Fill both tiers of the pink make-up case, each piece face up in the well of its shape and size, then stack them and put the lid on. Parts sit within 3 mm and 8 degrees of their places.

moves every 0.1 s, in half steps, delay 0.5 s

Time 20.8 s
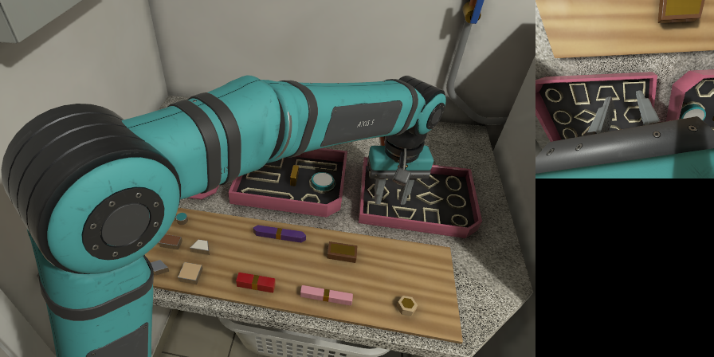C542 R562655397500600501400500501040

R491498373499480502500
R490498386500480500500
R492500411498484499500
R494500434498488499500
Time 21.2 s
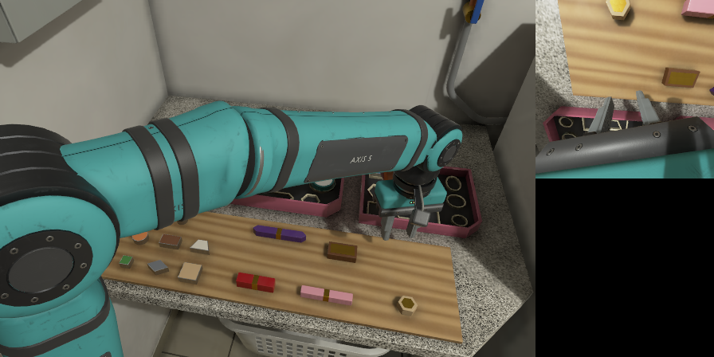C542 R561655374500600501401501487040

R497500461498492499500
R499498480
hold
hold
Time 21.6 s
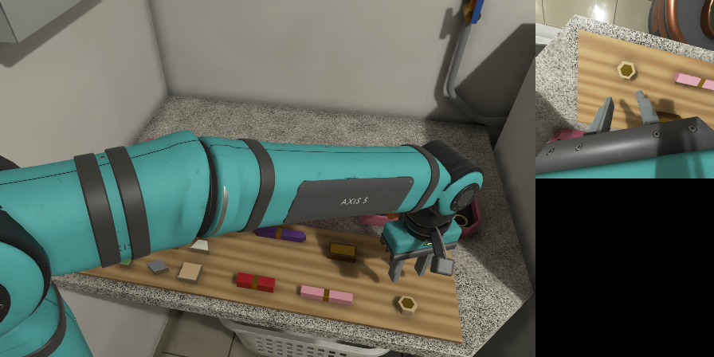C542 R559655353500600501403500475040

R498500499
R498512499
R497526497
R497534497
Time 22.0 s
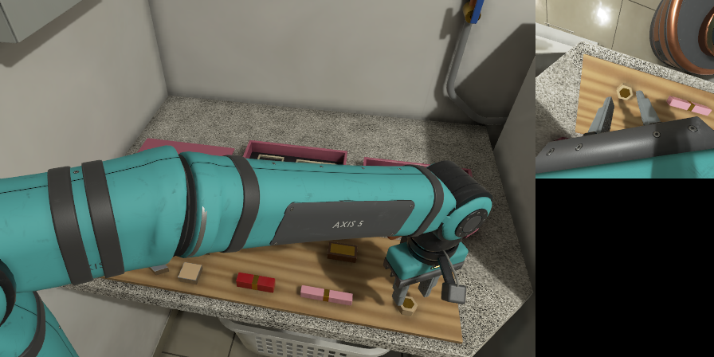C542 R559655346500600500405500470040

R497530497
R498520499
R498510499
R498504499
